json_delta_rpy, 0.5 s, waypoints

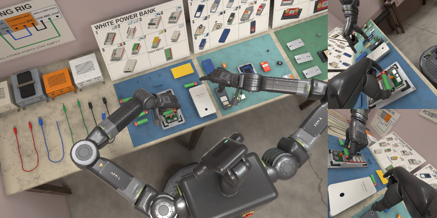R 485 -160 101, 20 17 -97, 74 62 26, 60, tips 15 -4 125, 15 98 126, 6 44 74, -10 40 66, -21 39 60. L 447 52 55, 0 1 -100, 0 100 1, 40, tips 15 -8 124, 15 -83 126, 7 -45 63, -10 -42 56, -22 -42 51. Base. Camera 55 209 1279, 32 -10 -94, -34 -94 -1

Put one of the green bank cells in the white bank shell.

{"right": {"position": {"x": -0.1, "y": 0.2, "z": -0.1}, "rotation": {"roll": -0.1, "pitch": 0.0, "yaw": 0.0}, "thumb": {"thumb_x": -0.9, "thumb_y": -0.8, "thumb_z": -0.5}, "index": {"index_x": -0.2, "index_y": -0.5, "index_z": -0.7}, "middle": {"middle_x": 0.0, "middle_y": 0.1, "middle_z": 0.0}, "ring": {"ring_x": 0.1, "ring_y": 0.1, "ring_z": 0.1}, "little": {"little_x": 0.3, "little_y": 0.2, "little_z": 0.5}}, "left": {"position": {"x": -0.4, "y": -0.9, "z": -4.4}, "rotation": {"roll": -0.1, "pitch": 0.0, "yaw": 0.5}, "grip": 0.26, "thumb": {"thumb_x": 1.4, "thumb_y": -15.6, "thumb_z": -1.0}, "index": {"index_x": 1.2, "index_y": 15.5, "index_z": -1.3}, "middle": {"middle_x": 0.0, "middle_y": -0.1, "middle_z": 0.0}, "ring": {"ring_x": -0.1, "ring_y": -0.2, "ring_z": -0.1}, "little": {"little_x": 0.3, "little_y": 0.0, "little_z": -0.1}}, "base": {"forward": 0.0, "left": -0.1, "turn_left": 0.0}}
